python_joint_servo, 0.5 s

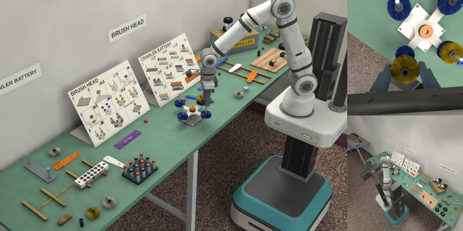R joints 47 18 118 0 45 -1, 363 -326 142, 0 0 -100, -71 -70 0, 50. Torso joints 416. Base. Camera 1761 606 1239, -63 -51 -58, -63 78 0
arm.servo_j([0.819, 0.307, 2.053, -0.006, 0.779, -0.026])
arm.gripper.move(0.050)
torso.move(0.416)
base.move(0.000, 0.000, 0.000)

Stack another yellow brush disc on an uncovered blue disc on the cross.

arm.servo_j([0.821, 0.326, 2.064, -0.004, 0.747, -0.029])
arm.gripper.move(0.047)
